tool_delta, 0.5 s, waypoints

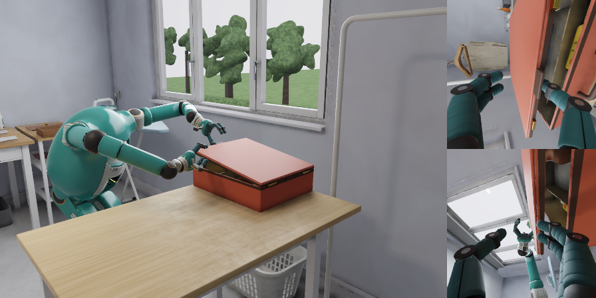R -91 428 1595, 56 -6 82, -16 97 19, 50, tips 0 -34 145, 12 33 146, -12 33 147. L -21 413 1841, 64 36 -68, -24 93 27, 60, tips 0 39 146, 12 -38 147, -12 -38 147. Base. Camera 624, 0 25 97, 100 1 0

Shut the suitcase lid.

R500500500500500500501t500500500i500500500m500500500 L500523506497500500498t500498500i500500500m500500500 B500500500
